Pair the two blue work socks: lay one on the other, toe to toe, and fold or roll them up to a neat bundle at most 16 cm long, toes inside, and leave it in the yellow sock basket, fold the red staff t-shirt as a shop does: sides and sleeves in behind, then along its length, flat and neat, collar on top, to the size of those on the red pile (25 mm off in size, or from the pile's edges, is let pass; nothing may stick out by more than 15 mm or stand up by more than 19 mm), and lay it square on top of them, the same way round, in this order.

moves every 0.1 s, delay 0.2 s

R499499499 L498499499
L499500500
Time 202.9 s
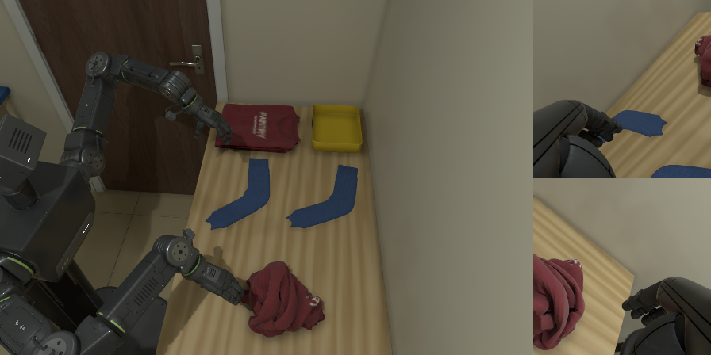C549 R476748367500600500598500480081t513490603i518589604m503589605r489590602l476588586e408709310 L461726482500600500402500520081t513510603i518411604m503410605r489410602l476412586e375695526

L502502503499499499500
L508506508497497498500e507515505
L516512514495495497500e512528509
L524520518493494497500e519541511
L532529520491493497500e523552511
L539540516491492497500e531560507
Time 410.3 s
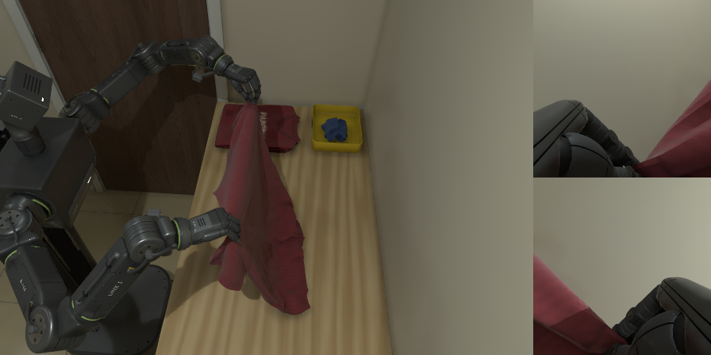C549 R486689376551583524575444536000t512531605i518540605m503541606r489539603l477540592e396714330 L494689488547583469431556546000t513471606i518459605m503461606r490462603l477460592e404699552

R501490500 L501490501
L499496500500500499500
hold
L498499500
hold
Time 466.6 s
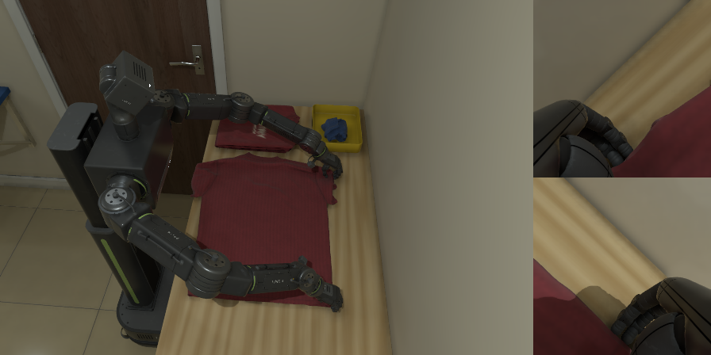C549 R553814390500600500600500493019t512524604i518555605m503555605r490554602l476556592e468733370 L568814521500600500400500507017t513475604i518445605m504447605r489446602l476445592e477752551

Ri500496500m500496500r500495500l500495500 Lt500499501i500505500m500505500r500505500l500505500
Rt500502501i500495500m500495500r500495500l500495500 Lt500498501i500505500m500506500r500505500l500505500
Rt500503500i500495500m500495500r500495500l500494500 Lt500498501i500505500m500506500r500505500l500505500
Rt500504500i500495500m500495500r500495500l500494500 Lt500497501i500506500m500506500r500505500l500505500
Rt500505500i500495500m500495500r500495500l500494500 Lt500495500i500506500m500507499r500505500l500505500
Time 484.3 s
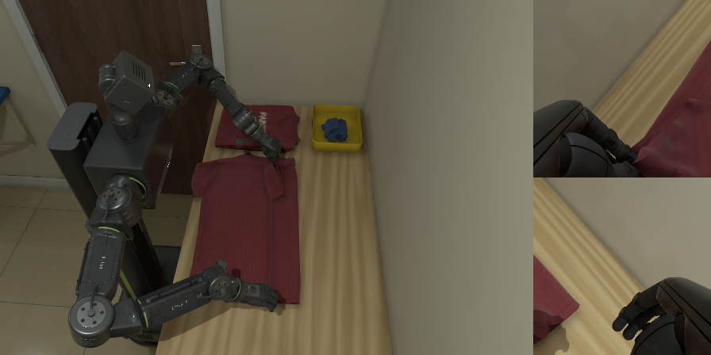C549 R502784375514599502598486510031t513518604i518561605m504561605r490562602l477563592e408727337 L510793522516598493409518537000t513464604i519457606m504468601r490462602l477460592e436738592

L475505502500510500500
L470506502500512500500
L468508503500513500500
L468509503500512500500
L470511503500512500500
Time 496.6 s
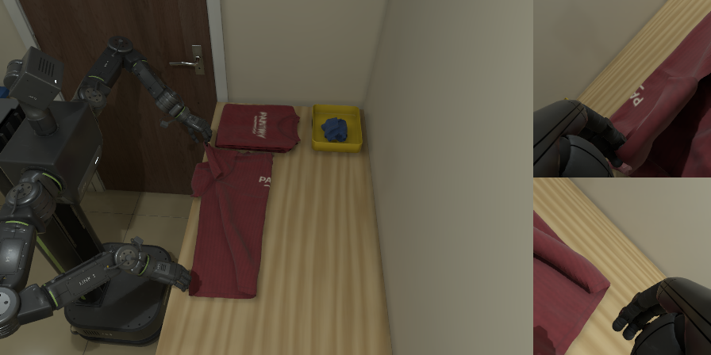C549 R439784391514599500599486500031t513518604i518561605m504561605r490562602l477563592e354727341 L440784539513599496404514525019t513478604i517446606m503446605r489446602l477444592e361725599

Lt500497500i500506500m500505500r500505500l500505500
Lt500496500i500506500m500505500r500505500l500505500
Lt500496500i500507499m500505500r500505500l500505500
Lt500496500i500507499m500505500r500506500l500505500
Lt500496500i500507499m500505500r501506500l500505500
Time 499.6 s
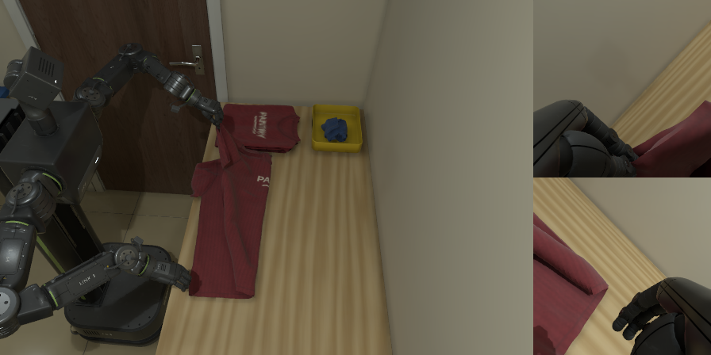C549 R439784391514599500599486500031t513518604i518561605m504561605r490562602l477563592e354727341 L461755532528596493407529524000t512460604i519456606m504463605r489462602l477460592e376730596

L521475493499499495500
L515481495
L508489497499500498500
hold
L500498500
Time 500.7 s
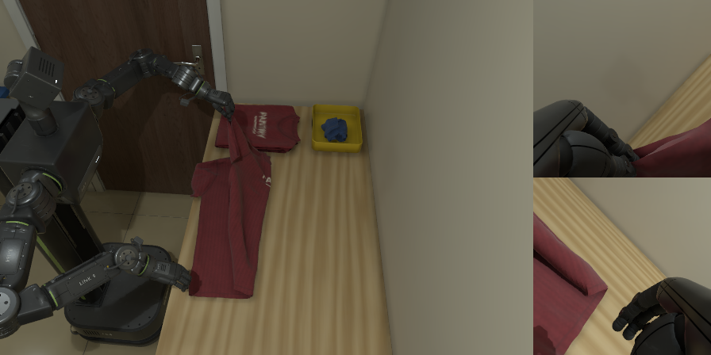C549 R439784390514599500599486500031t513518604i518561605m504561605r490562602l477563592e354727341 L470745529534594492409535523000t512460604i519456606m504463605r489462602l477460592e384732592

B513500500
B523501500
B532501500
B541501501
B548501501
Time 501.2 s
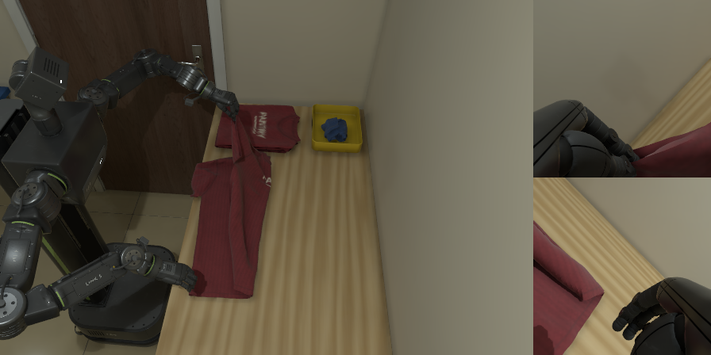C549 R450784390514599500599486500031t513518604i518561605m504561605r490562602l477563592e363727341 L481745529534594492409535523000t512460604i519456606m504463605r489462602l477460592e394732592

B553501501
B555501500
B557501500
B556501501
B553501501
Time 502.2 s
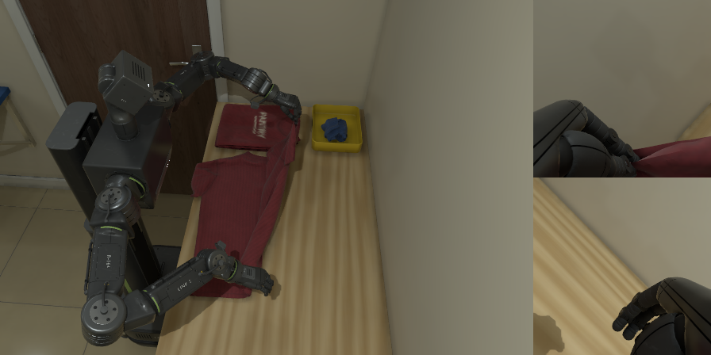C549 R502784388513599500599487501031t513518604i518561605m504561605r490562602l477563592e417727338 L532746527533594492409534523000t512460604i519456606m504463605r489462602l477460592e446732589

hold
hold
hold
hold
hold
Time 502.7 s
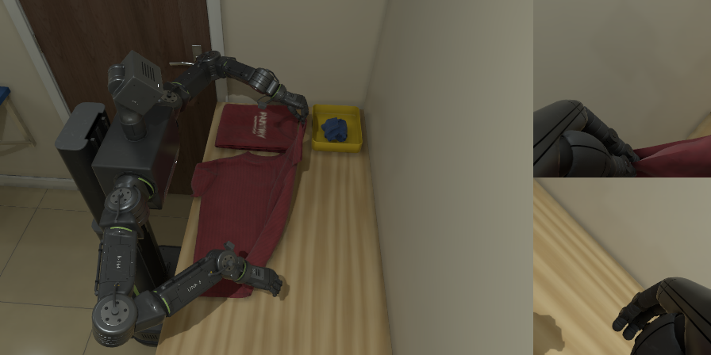C549 R505784387514599500599486501031t513518604i518561605m504561605r490562602l477563592e420727338 L535745527534594492409535523000t512460604i519456606m504463605r489462602l477460592e449732589

hold
hold
hold
hold
hold
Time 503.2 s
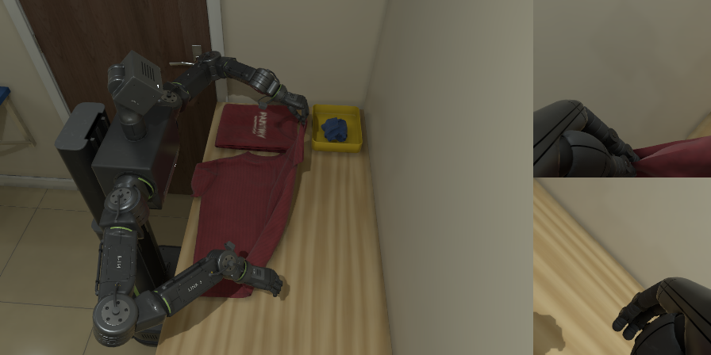C549 R505784387514599500599486501031t513518604i518561605m504561605r490562602l477563592e420727338 L535745526534594492409535523000t512460604i519456606m504463605r489462602l477460592e449732589

hold
hold
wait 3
L501500500
L507504499
L515508498500500499500
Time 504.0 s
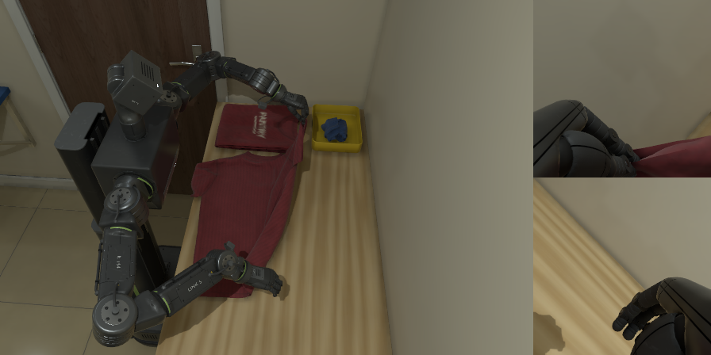C549 R505784387514599500599486501031t513518604i518561605m504561605r490562602l477563592e420727338 L535745526534594492409535523000t512460604i519456606m504463605r489462602l477460592e450732589

L524512497
L531515496499500498500
L535517495499500498500
L537519495499500498500
L538520495499500498500
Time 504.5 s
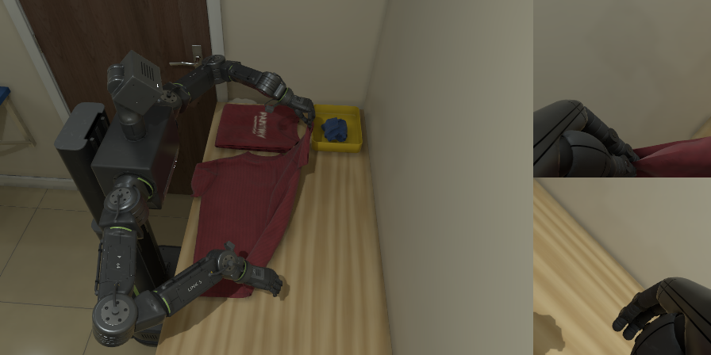C549 R505784387514599500599486501031t513518604i518561605m504561605r490562602l477563592e420727338 L544750525534594491409535523000t512460604i519456606m504463605r489462602l477460592e456736585

L538521495499500497500
L536522496
L534522496500500497500
L531523496500500497500
L529524496500500496500
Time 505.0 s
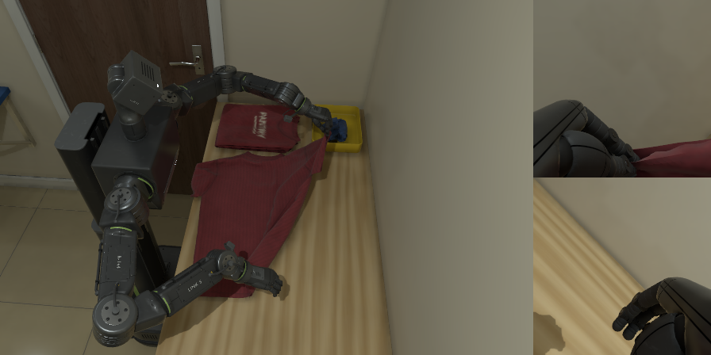C549 R505784387514599500599486501031t513518604i518561605m504561605r490562602l477563592e420727338 L561759523536593490410538523000t512460604i519456606m504463605r489462602l477460592e466742577

L527527496
L526528496499499496500
L525529497e513512481
L524530497499500496500e512512481
L522529497e512510481
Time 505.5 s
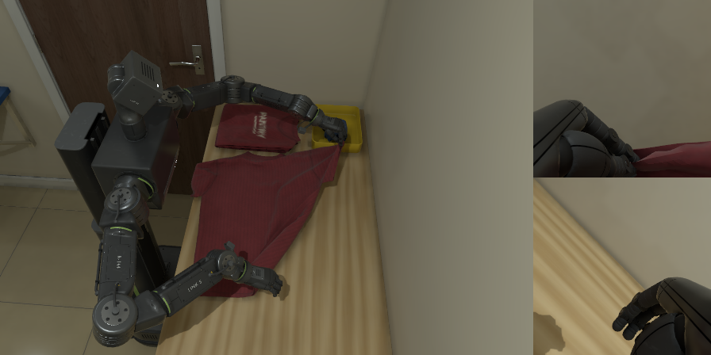C549 R505784387514599500599486501031t513518604i518561605m504561605r490562602l477563592e420727338 L574771521540591490412541522000t512460604i519456606m504463605r489462602l477460592e472748569

L520528497499500497500
L518524498499499497500
L515520498
L510512499
hold
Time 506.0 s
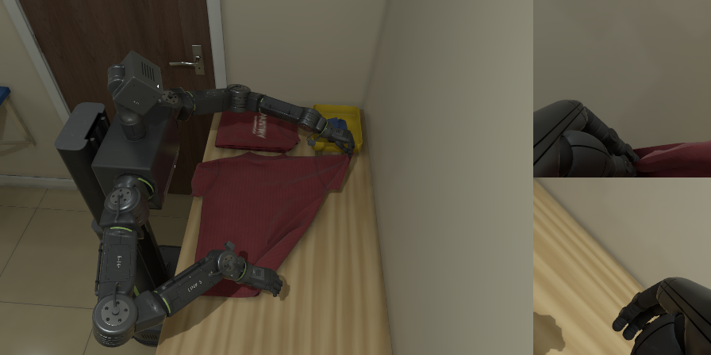C549 R505784387514599500599486501031t513518604i518561605m504561605r490562602l477563592e420727338 L583782520543590489413544522000t512460604i519456606m504463605r489462602l477460592e476752562

L501501500500500499500
hold
hold
hold
hold
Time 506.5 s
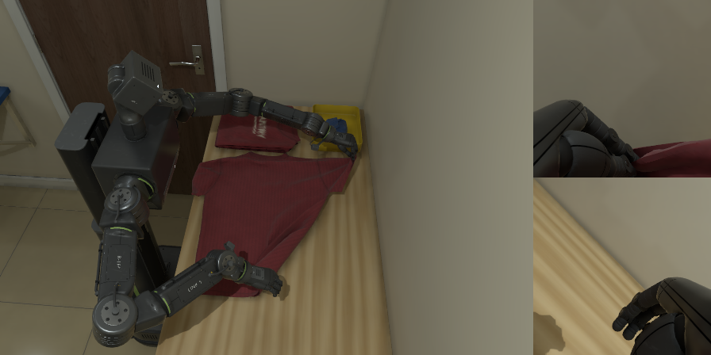C549 R505784387514599500599486501031t513518604i518561605m504561605r490562602l477563592e420727338 L585784520544589489414545522000t512459604i519456606m504463605r489462602l477460592e477753560

hold
R496503511500500498500t500503500i500497500m500498500r500496500l500496500
R492507523500501496500t500504500i500496500m500496500r500495500
R488511536500502493500t500504500l500496500
R486513543500502491500t500509498i500495499m500498500
R485515548500502490500t500501500i500499500
R485515549500502490500t501509498i500495499m500498500
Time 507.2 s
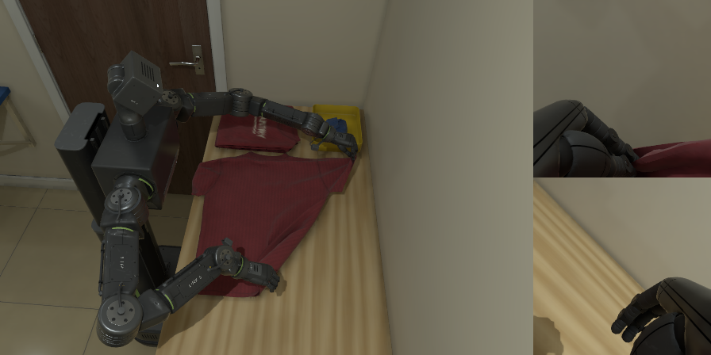C549 R503787395519598499598481499023t513522604i518557605m504558605r490557602l477559592e426728339 L585784520544589489414545522000t512459604i519456606m504463605r489462602l477460592e477753560

R486516547500502491500t502520493i499489497m500494498e550519519
R488515542500501492500t500497501i500502501m500500501
R491514532500501494500i500505501m500501501
R494511522
R496509520501499497500e506532510
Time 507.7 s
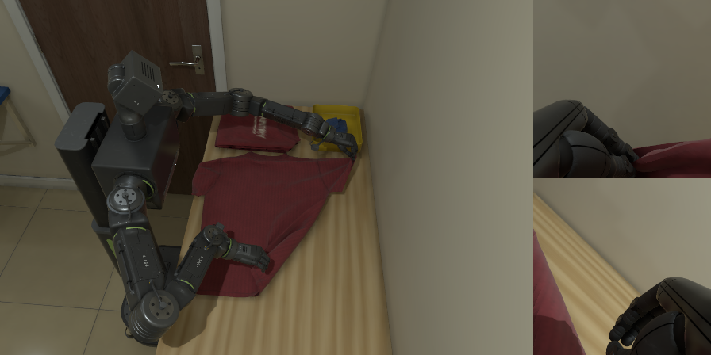C549 R498793414532595498595468497009t514532602i517552605m504555605r490557602l477559592e444736346 L585784520544589489413545522000t512459604i519456606m504463605r489462602l477460592e477753560

R497508516501499498500e483553506
R497509514500500497500e464573508
R497512509500502497500e452579515
R496514508499503497500e456569520
R496517510499503496500e467554522
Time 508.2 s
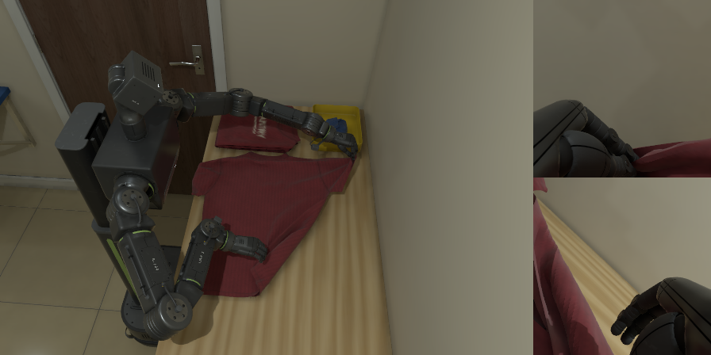C549 R497797423535594499594465497021t513522605i518556605m504556605r490557602l477559592e439758351 L585784520544589489414545522000t512459604i519456606m504463605r489462602l477460592e477753560

R496520514499502496500e480541523
R496521517499501496500e486534523
R496520518500501496500e487530522 L499499500
R497517516500501496500e487526521
R497515514e488521519
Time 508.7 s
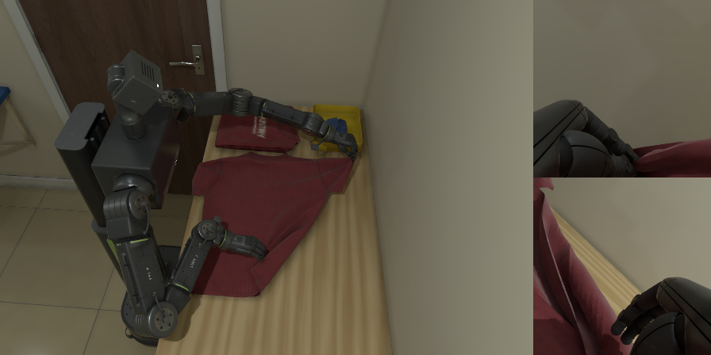C549 R495805428539592497592461494021t513522605i518556605m504556605r490557602l477559592e428777360 L585784520544589489413545522000t512459604i519456606m504463605r489462602l477460592e477753560

R498511510e492514513
R498506505500500499500
hold
R499500500
hold
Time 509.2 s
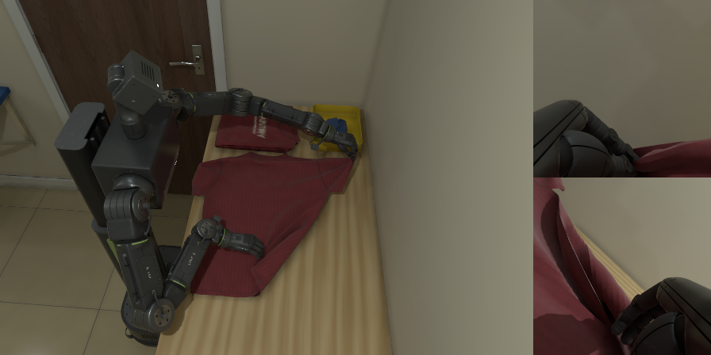C549 R495810433542591497590458494021t513522605i518556605m504556605r490557602l477559592e425783365 L585784520544589489414545522000t512459604i519456606m504463605r489462602l477460592e477753560

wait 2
R502498500
R505497499e499503504
R508496499e499505505
R508496499e498506506
R509495499e499505506
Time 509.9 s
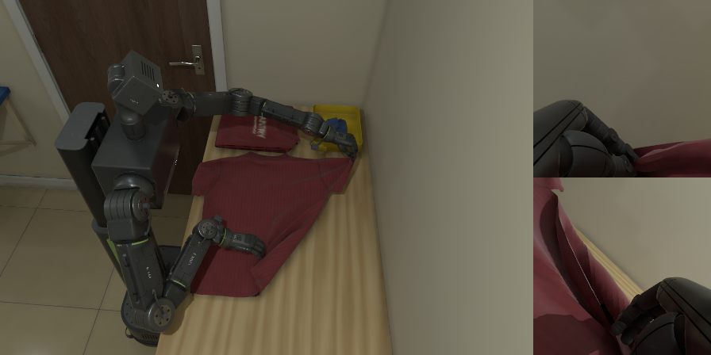C549 R497809432542591497590458494021t513522605i518556605m504556605r490557602l477559592e425783366 L585784520544589489414545522000t512459604i519456606m504463605r489462602l477460592e477753560

R508496499e499505506
R506499499e497505506
R504502499e496506506
R503504499e494506506
R503506500e493506507
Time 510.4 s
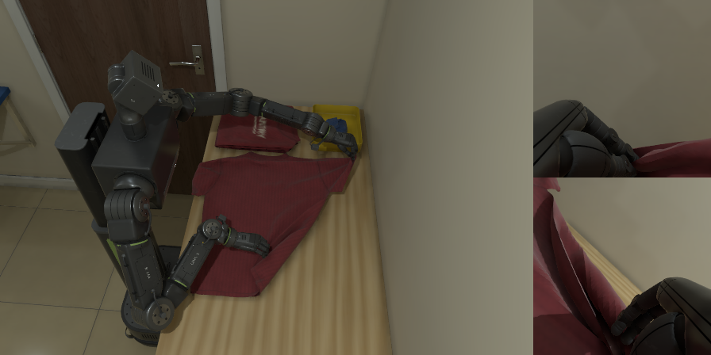C549 R500809432542591497591458494021t513522605i518556605m504556605r490557602l477559592e423786368 L585784520544589489414545522000t512459604i519456606m504463605r489462602l477460592e477753560

R502506500e493506507
R501506500e493505507
R500504500
hold
hold
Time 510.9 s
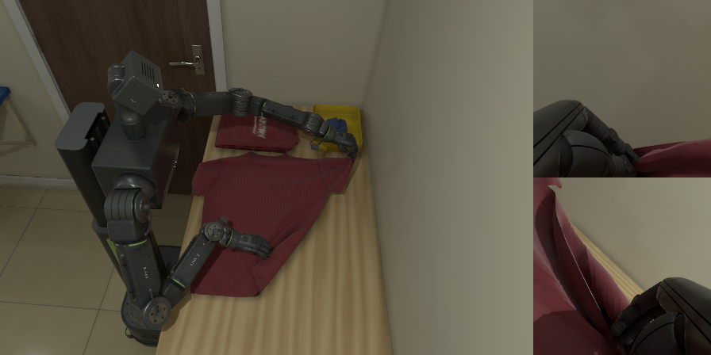C549 R501811432542591497590458494021t513522605i518556605m504556605r490557602l477559592e420788370 L585784520544589489414545522000t512459604i519456606m504463605r489462602l477460592e477753560

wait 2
Rt500503500i500499500m500498500r500497500l500498500
Rt500506500i500496500m500495500r500494500l500495500
hold
Rt500505500i500496500m500495500r500494500l500495500
Rt500504500i500496500m500495500r500494500l500495500
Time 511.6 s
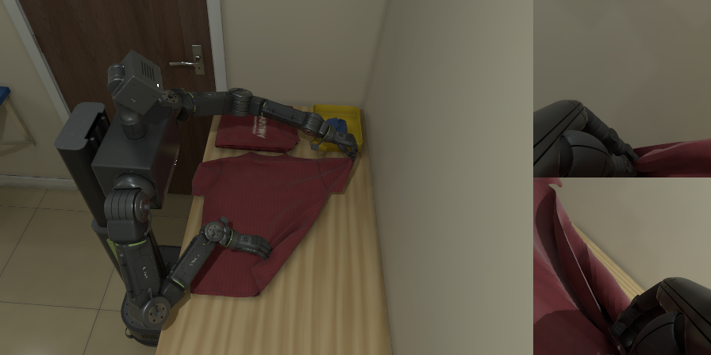C549 R501812432542591497590458494013t513527605i518553605m504552605r490552603l477555592e420788371 L585784520544589489414545522000t512459604i519456606m504463605r489462602l477460592e477753560

Rt500504500i500496500m500495500r500494500l500495500
Rt500505500i500496500m500495500r500494500l500495500
Rt500505500i500496500m500495500r500494499l501495500
Rt500505500i500495500m500495500r500494499l501495500
Rt500505500i500495500m500494500r500495500l500495500
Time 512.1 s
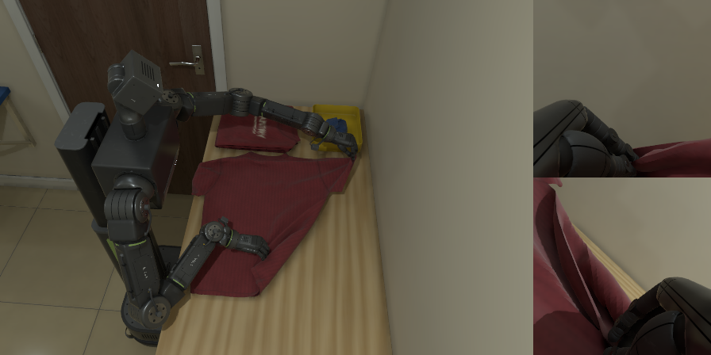C549 R501812432542591497590458494001t513533605i518548605m504545606r490543602l476547592e420788371 L585784520544589489414545522000t512459604i519456606m504463605r489462602l477460592e477753560

Rt500506500i500495500m500494500l500495500
Rt500507499i500494499l500496500
Ri500494498m500495498
Rt500514495i499493497m500493496
R500498498t502530486i498485493m501489494l500499500
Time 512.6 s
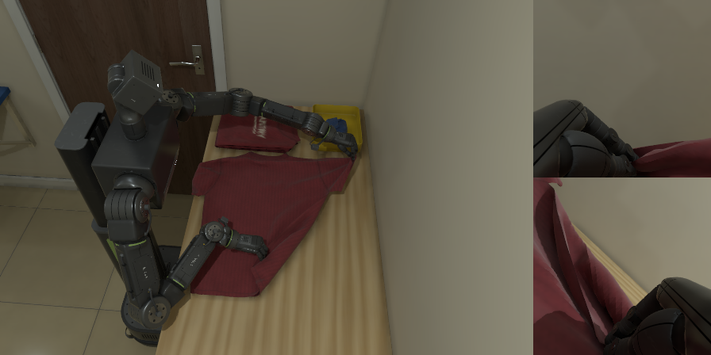C549 R501812432542591497590458494000t513535606i518542606m503541607r490538603l477540592e420788371 L585784520544589489414545522000t512459604i519456606m504463605r489462602l477460592e477753560

R503493494t506542474i497478488m502486491
R506486489500499500500t507543470i497475486m503485490
R510481485500498500500t508540472
R512477483500497500500t508534475m502486491
R512477482500497500500t508529478m501492495
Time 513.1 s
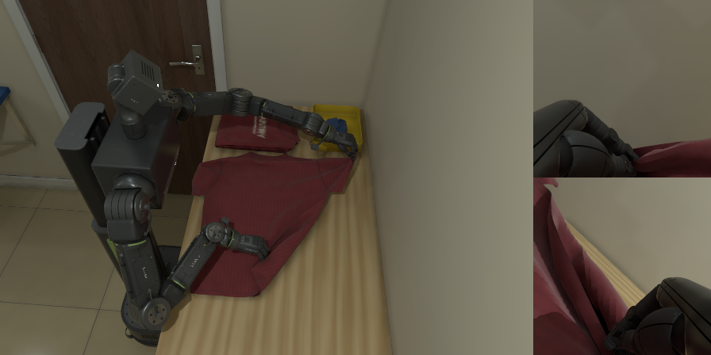C549 R504807429542591498591458495000t511553599i518540604m504533602r490538602l477540592e422786368 L585784520544589489414545522000t512459604i519456606m504463605r489462602l477460592e477753560

R512476482t508525480
R510479483500498499500
R508483487t502485506i500502501m499507504r500501500l500501500
R504489492t501483506m499509504r500504500l500504500
hold
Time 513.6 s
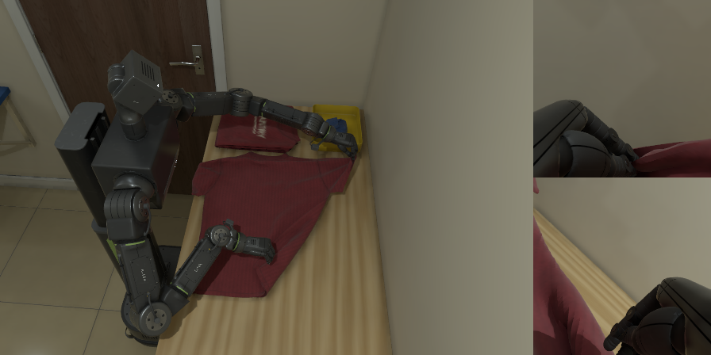C549 R508799422543591499590457498000t511553599i518541605m504533602r490539602l477540592e424779361 L585784520544589489414545522000t512459604i519456606m504463605r489462602l477460592e477753560

Rt501487504
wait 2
Rt501490504i499498499
Rt502493503i499497499m499507503
Rt502498501i499494498m500506503
Rt503504498i498491496m500504502
Rt502497502i499495498m500506503
Rt502499501i499494498
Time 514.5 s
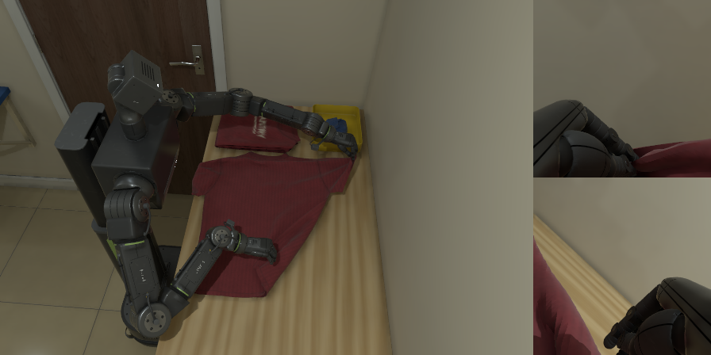C549 R509798421543590499590457498000t511550599i518541605m504533601r490542603l476544592e425779361 L585784520544589489414545522000t512459604i519456606m504463605r489462602l477460592e477753560

Rt503506497i499491496m500503502
Rt502500500i498494498m500505503
Rt501487505i499501500m499508504
hold
Rt503502499i499493497m500504502
Rt504510494i498489495m500503501
Rt504511494i498489495m500502501
Rt504511493i497489495m500501501
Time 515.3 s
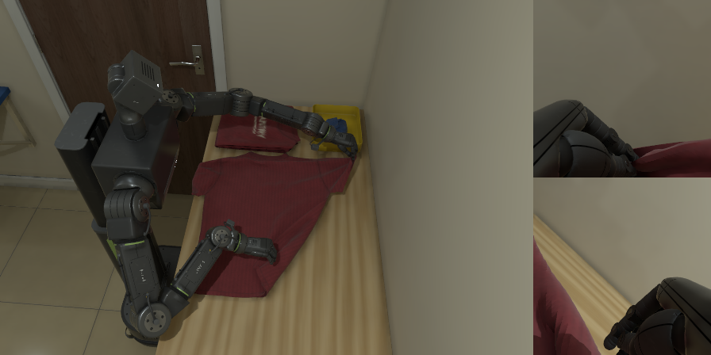C549 R509798421543590499590457498000t512550599i518540604m504534601r490542603l477544592e425779361 L585784520544589489414545522000t512459604i519456606m504463605r489462602l477460592e477753560

Rt504513492i497488494m500499500
Rt501488506i499501501m499507504
Rt501485506i499502501
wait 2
Rt503502499i498492497m500504502
Rt504509496i498489495m500503502
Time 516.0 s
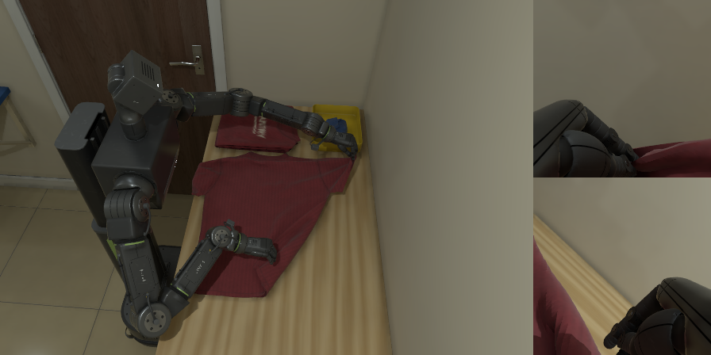C549 R509798421543590499590457498000t511549599i518541605m504533601r490542603l477544592e425779361 L585784520544589489414545522000t512459604i519456606m504463605r489462602l477460592e477753560

hold
Rt504506497i500491496
Rt504504498i501493497m500504502
hold
Rt501486506i499503501m499508504
Rt501488505i498502501m499507504
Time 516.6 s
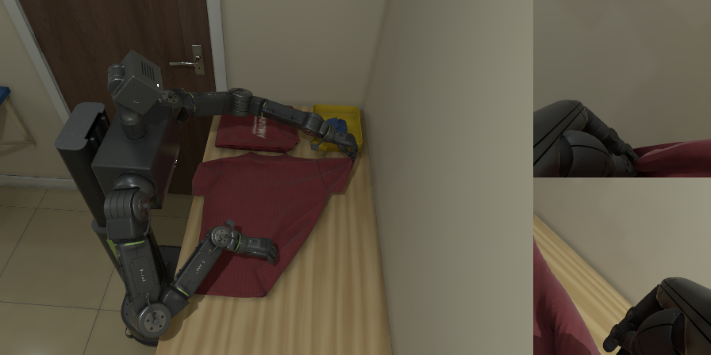C549 R509798421543590499590457498000t512551599i520538604m504534601r490542603l477544592e425779361 L585784520544589489414545522000t512459604i519456606m504463605r489462602l477460592e477753560

Rt500487505i498502501
Rt502504498i498492496m500503502
Rt502493503i499497499m499506504
Rt504510494i498489495m500502501
Rt504510494
Rt503504498i499493497m500504502
Rt504511493i499489494m500501501
Rt504512492i498488494
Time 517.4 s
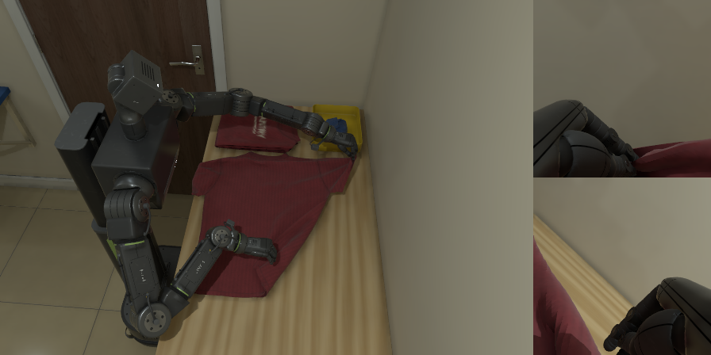C549 R509798421543590499590457498000t511551598i518537604m504534601r490542603l477544592e425779361 L585784520544589489414545522000t512459604i519456606m504463605r489462602l477460592e477753560

Rt505515490i498487493m500500501
Rt506518487i498486492m500499500
Rt505516489i498486493
Rt505514491i498488494m500499500
Rt505509495i499491496m500501501
Rt502486506i500503501m500508504
Rt503491505i500501500m500506504
Rt503500501i500495498m500505503
Rt503503499i499492497m500504503
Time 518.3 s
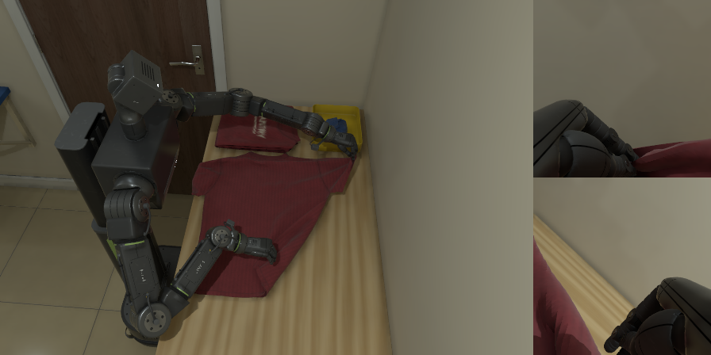C549 R509798421543590499590457498000t511550599i517540605m504534601r490542603l476544592e425779361 L585784520544589489414545522000t512459604i519456606m504463605r489462602l477460592e477753560

Rt502489505i500501500m499508504
Rt501487505
Rt502497502i499497499m500505503
Rt504508496i498491496m500502502
Rt504507496
Rt503503498i500493497m500504502
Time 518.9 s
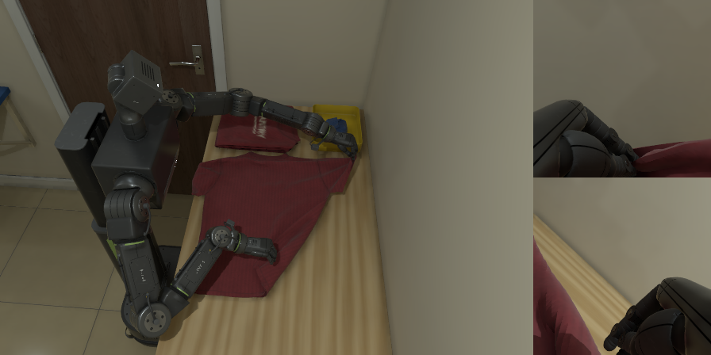C549 R509798421543590499590457498000t511550600i518540605m504534601r490542603l476544592e425779361 L585784520544589489414545522000t512459604i519456606m504463605r489462602l477460592e477753560

Rt504502499
Rt504505497i501494497m500504502
Rt504510494i499491495m500502501
Rt501490505i499501501m499507504
Rt505515489i498487493m500499500
